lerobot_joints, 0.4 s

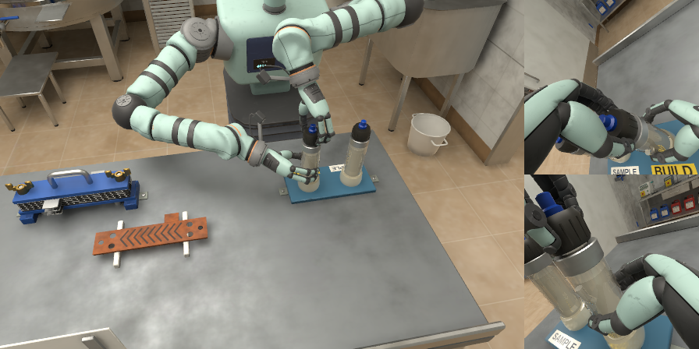R joints 70 58 -59 108 -114 18 -101, 548 -1 86, -16 93 -34, 98 17 0, 37, tips 12 13 104, 18 61 105, 3 63 105. L joints 130 35 -88 88 123 -115 144, 545 -4 179, 0 0 -100, -89 -46 0, 36, tips 13 -14 105, 18 -63 106, 4 -63 105. Torso joints 172. Base. Camera 1145 -211 711, -68 10 -72, 17 99 -1
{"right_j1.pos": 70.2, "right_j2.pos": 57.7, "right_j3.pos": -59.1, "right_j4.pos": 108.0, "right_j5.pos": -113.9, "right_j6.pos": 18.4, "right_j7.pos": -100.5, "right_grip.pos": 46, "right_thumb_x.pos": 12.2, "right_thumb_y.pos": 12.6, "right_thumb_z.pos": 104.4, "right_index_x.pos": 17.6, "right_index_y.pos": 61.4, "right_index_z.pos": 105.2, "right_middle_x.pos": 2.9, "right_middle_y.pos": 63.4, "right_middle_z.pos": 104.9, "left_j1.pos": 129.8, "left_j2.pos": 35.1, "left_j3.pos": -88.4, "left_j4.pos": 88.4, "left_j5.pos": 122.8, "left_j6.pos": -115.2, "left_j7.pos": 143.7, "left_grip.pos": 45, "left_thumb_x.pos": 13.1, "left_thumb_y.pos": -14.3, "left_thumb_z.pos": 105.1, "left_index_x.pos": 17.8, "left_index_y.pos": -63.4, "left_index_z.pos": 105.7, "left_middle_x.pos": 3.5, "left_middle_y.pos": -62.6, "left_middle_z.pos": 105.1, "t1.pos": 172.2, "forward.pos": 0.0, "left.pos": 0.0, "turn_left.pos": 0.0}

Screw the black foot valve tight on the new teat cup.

{"right_j1.pos": 70.2, "right_j2.pos": 57.8, "right_j3.pos": -59.2, "right_j4.pos": 108.1, "right_j5.pos": -113.7, "right_j6.pos": 18.5, "right_j7.pos": -100.5, "right_grip.pos": 28, "right_thumb_x.pos": 14.6, "right_thumb_y.pos": 33.4, "right_thumb_z.pos": 100.3, "right_index_x.pos": 17.0, "right_index_y.pos": 48.2, "right_index_z.pos": 102.2, "right_middle_x.pos": 3.1, "right_middle_y.pos": 53.7, "right_middle_z.pos": 102.2, "left_j1.pos": 110.7, "left_j2.pos": 45.7, "left_j3.pos": -66.0, "left_j4.pos": 98.9, "left_j5.pos": 104.1, "left_j6.pos": -96.1, "left_j7.pos": 88.1, "left_grip.pos": 23, "left_thumb_x.pos": 14.2, "left_thumb_y.pos": -34.3, "left_thumb_z.pos": 100.5, "left_index_x.pos": 17.4, "left_index_y.pos": -50.0, "left_index_z.pos": 102.5, "left_middle_x.pos": 3.5, "left_middle_y.pos": -56.0, "left_middle_z.pos": 103.8, "t1.pos": 172.1, "forward.pos": 0.0, "left.pos": -0.1, "turn_left.pos": 0.0}
